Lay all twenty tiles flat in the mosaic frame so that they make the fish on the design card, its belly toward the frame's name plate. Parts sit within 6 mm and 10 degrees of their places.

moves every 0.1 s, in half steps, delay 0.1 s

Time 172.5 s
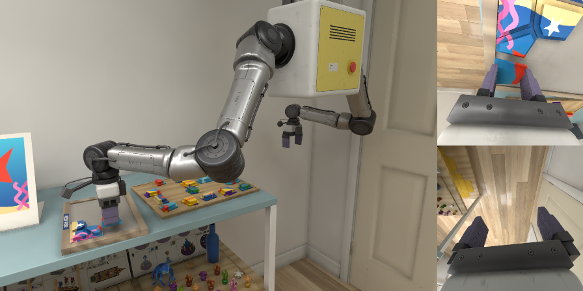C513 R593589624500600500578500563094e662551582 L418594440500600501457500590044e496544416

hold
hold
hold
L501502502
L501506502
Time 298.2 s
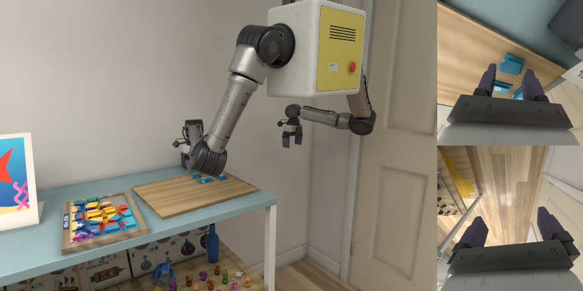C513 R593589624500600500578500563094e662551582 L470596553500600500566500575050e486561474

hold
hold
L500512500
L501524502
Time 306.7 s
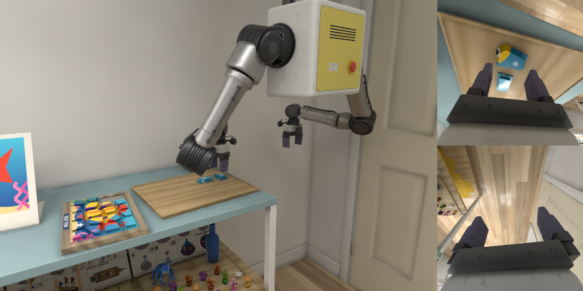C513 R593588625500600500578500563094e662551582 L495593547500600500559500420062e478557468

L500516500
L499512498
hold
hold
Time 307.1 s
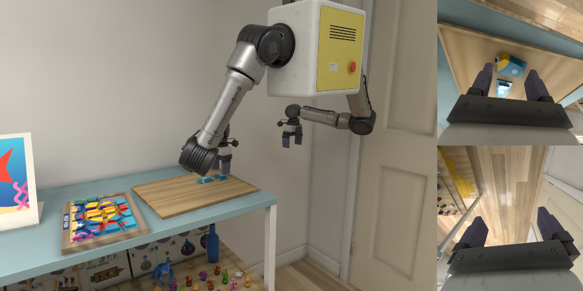C513 R593589625500600500578500563094e662551582 L497597548500600500559500419062e479557468

L500500500
hold
L500502500
L500512500
L500524500
L500524500
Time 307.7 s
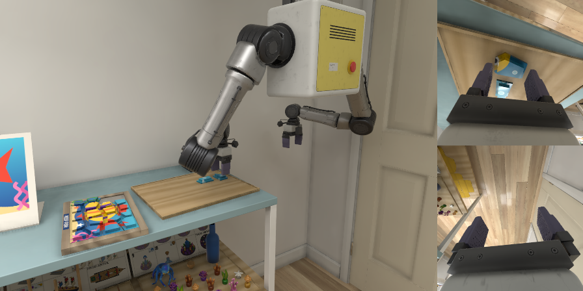C513 R593589625500600500578500563094e662551581 L497598548500600501559500419062e479557468

L500518500
Le507506500
hold
hold
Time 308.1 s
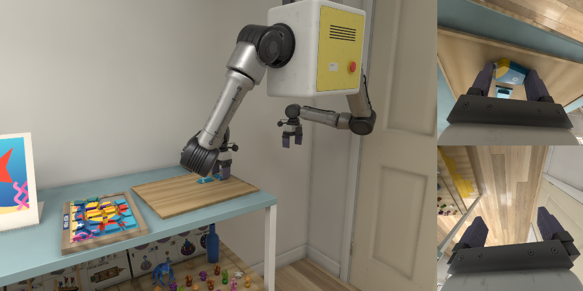C513 R593589624500600500578500563094e662551581 L497602548500600500559500419062e481558468

L500500500500500500483
hold
hold
hold
hold
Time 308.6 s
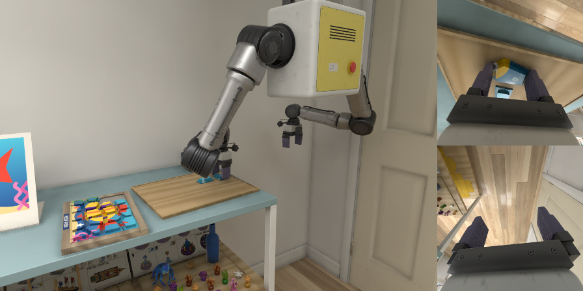C513 R593589625500600500578500563094e662551582 L497602548500600500559500419060e481559468

hold
hold
hold
L500476500
L496454498500496500500
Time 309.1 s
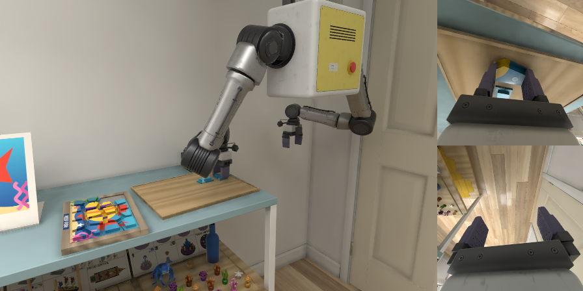C513 R593589625500600500578500563094e662551582 L497602548500600500559500419049e481559468

L471454484500476500500
L440468467499452498500
L412482449499428498500
L392492439498412501500
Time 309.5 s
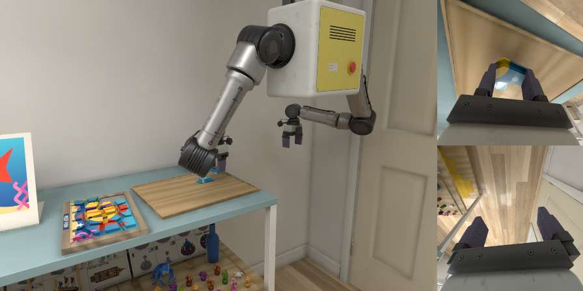C513 R593589625500600500578500563094e662551582 L491593545501600500573500431049e479557464

L386498435498406501500e509492436
L385500436498404501500e516494445
L385500434498404501500e515496456
L384500435500404503500
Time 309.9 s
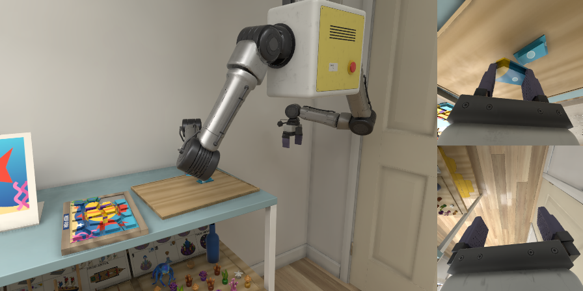C513 R593589624500600500578500563094e662551581 L467592531501600500600499493049e480555451

L384500435501402502500
L385500436501402502500
L385500436498404501500
L382500436498404501500
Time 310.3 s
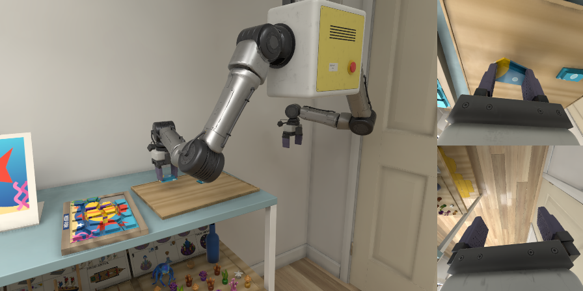C513 R593589624500600500578500563094e662551582 L442592516500600501579499562049e482555446

L382500436498402501500
L384502435500402500500
L385502436501404502500
L387502440500408503500
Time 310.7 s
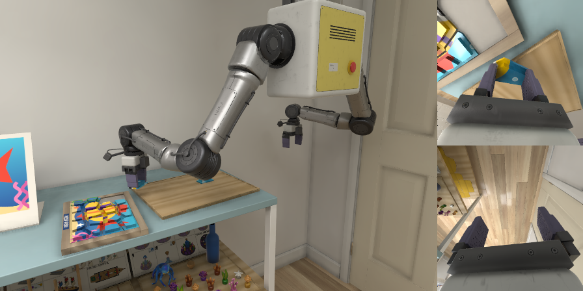C513 R593589625500600500578500563094e662551582 L417592502501600500517499598049e480555450

L408502451498424501500
L434506465498444501500
L465512484498470501500
L489516496
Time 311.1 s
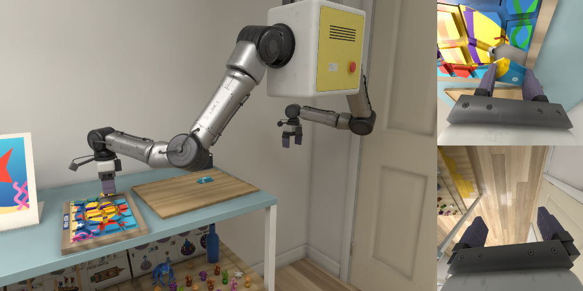C513 R593589625500600500578500563094e662551582 L397593490500600501461500592049e472552457

L500516503
L501512502
hold
hold
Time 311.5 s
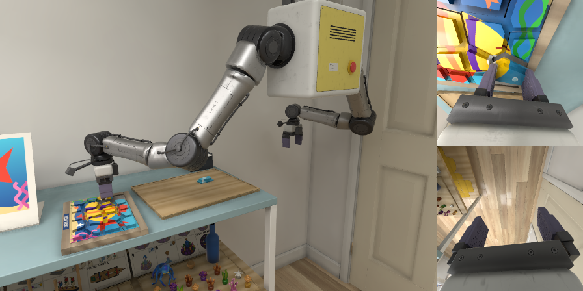C513 R593589625500600500578500563094e662551582 L396596490500600500458500591049e472551459

hold
L500504503
L500508503
L501510502
L500510500
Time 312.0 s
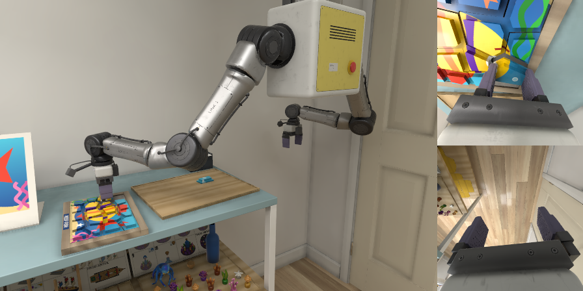C513 R593589625500600500578500563094e662551582 L396597490500600500458500591049e472551459

L500510500
L498508501
L498508501
L499508498
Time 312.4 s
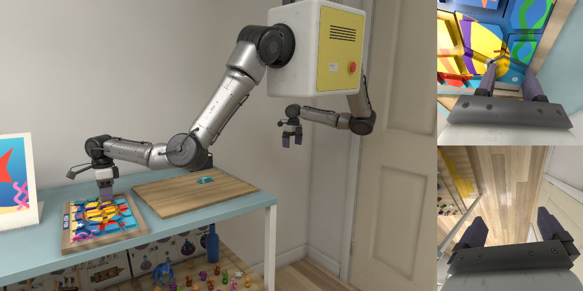C513 R593589625500600500578500563094e662551582 L396599490500600500458500591049e472552459

L499508498
hold
L498502501
hold
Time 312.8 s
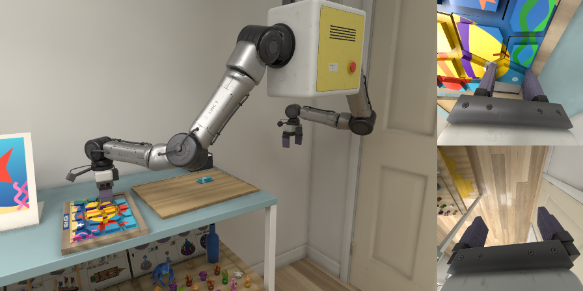C513 R593589624500600500578500563094e662551582 L396600490500600500458500591049e472552460

hold
L500500500500500500510
L500500500500500500504
hold
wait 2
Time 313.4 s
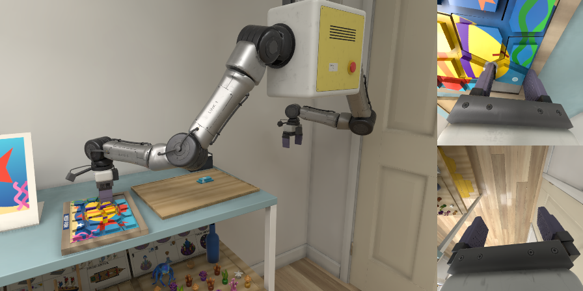C513 R593589625500600500578500563094e662551582 L396601490500600500458500591059e471552460

hold
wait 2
L500476500
L504456502500502500500
L528460514500514500500
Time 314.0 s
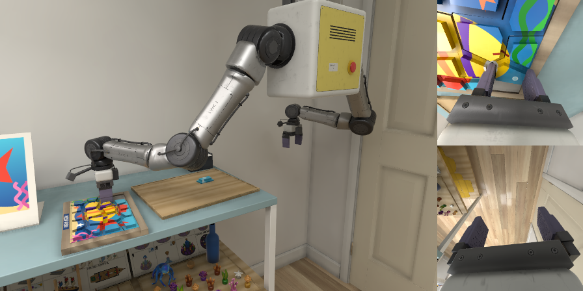C513 R593589625500600500578500563094e662551582 L396599490500600500458500591053e471551460

L558480531500530500510
L589496548500544500500
L606500558500552500500
L611500562499556498500
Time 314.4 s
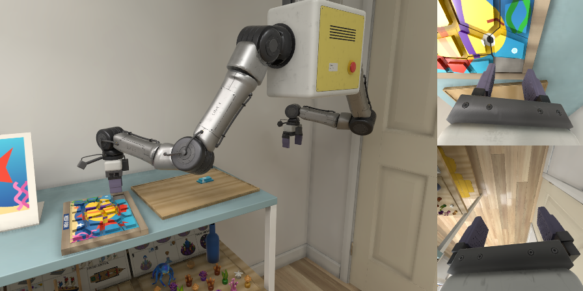C513 R593589624500600500578500563094e662551582 L407593496499600500477500597053e478555456

L611500562500556497500
L610502563502556499500
L611502562500558500500
L613502560499558498500
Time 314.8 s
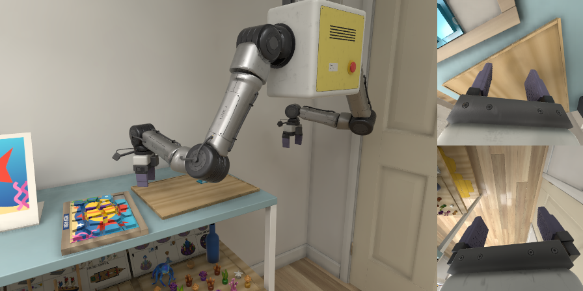C513 R593589625500600500578500563094e662551582 L427593508500600500513500599063e487559452

L611500562500556497500
L610502563502556499500
L611502562500556500500
L611502562499556498500
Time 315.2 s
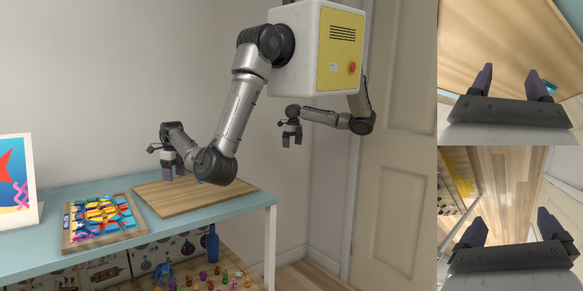C513 R593589625500600500578500563094e662551582 L454593523499600500557500582063e492561452

L606502561500556497500
L587502550502546499500
L564506535500532500500
L532512519500516500500
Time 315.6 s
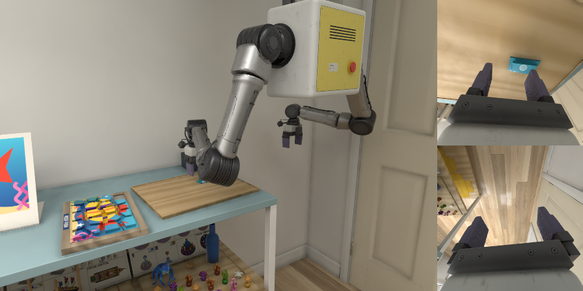C513 R593589625500600500578500563094e662551582 L474593534500600500582500557063e494563457

L510516507
L500514500
L499510498
hold
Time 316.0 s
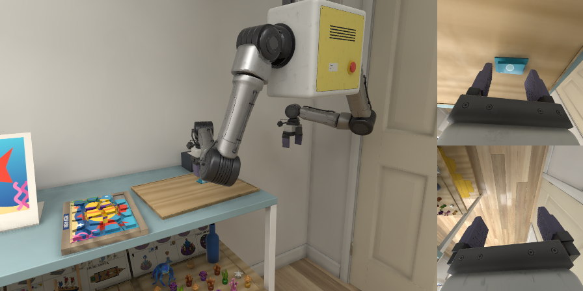C513 R593589624500600500578500563094e662551582 L480596538500600500588500548063e495564459

L500502500
hold
hold
L500512500
L498524501
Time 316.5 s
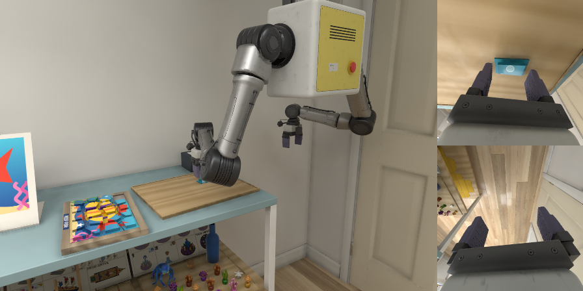C513 R593589624500600500578500563094e662551582 L480597538500600500588500548063e495564459

L500524500
L500518500
L500510500
hold
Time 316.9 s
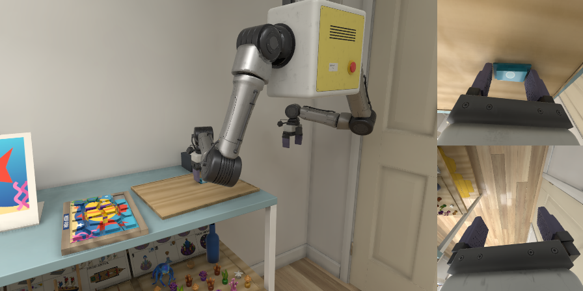C513 R593589625500600500578500563094e662551582 L480601538500600500588500548063e496564458

hold
L501500502500500500483
hold
L500500500
hold
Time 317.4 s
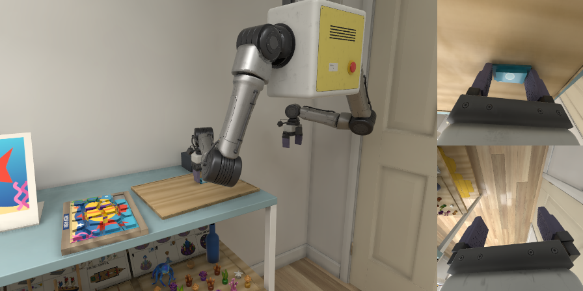C513 R593589625500600500578500563094e662551582 L480602538500600500588500548063e496564458

hold
hold
hold
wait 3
L500476500
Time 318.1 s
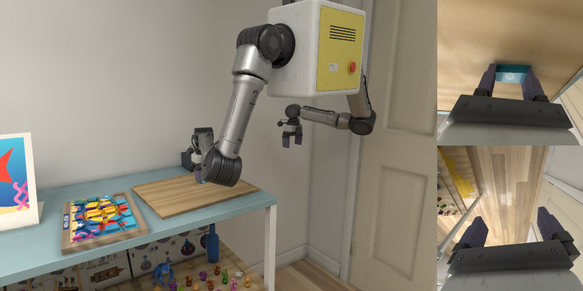C513 R593589625500600500578500563094e662551582 L480602538500600500588500548050e496564458

L496452498500502500500
L471454484500518500500
L440470467500538500500
L412482449500558500500
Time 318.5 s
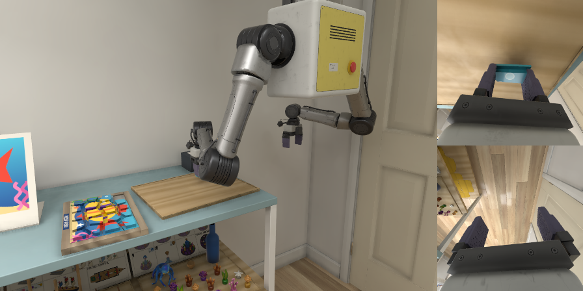C513 R593589625500600500578500563094e662551582 L479595538500600500589500546050e493563457

L393490440499572498500
L385496436499576498500
L384498435500576500500
L385500434500578500500e436422445
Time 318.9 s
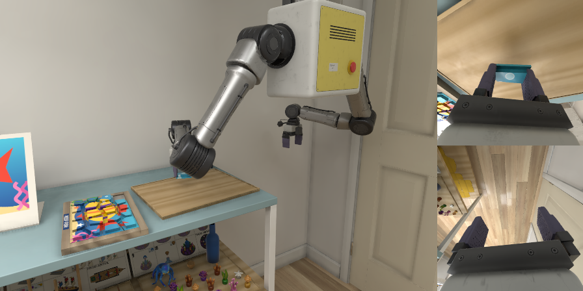C513 R593589624500600500578500563094e662551582 L457592525500600500600500495050e474549445

L386500435500578500500e446426455
L386500435500578500500e451428464
L386500435501578502500e457432472
L386498435501576502500e464442482
